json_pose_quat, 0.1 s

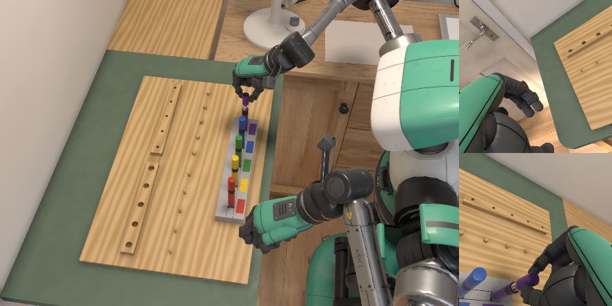R 486 -202 164, 6 -1 -100, 94 -34 6, 5, tips 16 32 124, 16 58 125, 7 45 63, -10 42 56, -22 42 50. L 380 248 280, 0 -1 -100, -99 -15 1, 42, tips 15 -18 124, 23 -75 125, 6 -75 125, -10 -40 66, -21 -39 59. Base. Camera 387 698 1121, 9 -59 -80, -99 -15 0
{"right": {"position": [0.486, -0.202, 0.164], "rotation": [0.020, 0.817, 0.575, 0.021], "gripper": 0.005, "thumb": [0.016, 0.032, 0.124], "index": [0.016, 0.058, 0.125], "middle": [0.007, 0.045, 0.063], "ring": [-0.010, 0.042, 0.056], "little": [-0.022, 0.042, 0.050]}, "left": {"position": [0.380, 0.248, 0.280], "rotation": [0.005, 0.757, -0.653, 0.002], "gripper": 0.042, "thumb": [0.015, -0.018, 0.124], "index": [0.023, -0.075, 0.125], "middle": [0.006, -0.075, 0.125], "ring": [-0.010, -0.040, 0.066], "little": [-0.021, -0.039, 0.059]}, "base": [0.000, 0.000, 0.000]}

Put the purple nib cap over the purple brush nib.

{"right": {"position": [0.486, -0.202, 0.150], "gripper": 0.000, "thumb": [0.017, 0.042, 0.121], "index": [0.017, 0.049, 0.122], "little": [-0.021, 0.041, 0.051]}, "left": {"position": [0.381, 0.248, 0.279], "thumb": [0.015, -0.017, 0.124], "little": [-0.021, -0.040, 0.059]}}
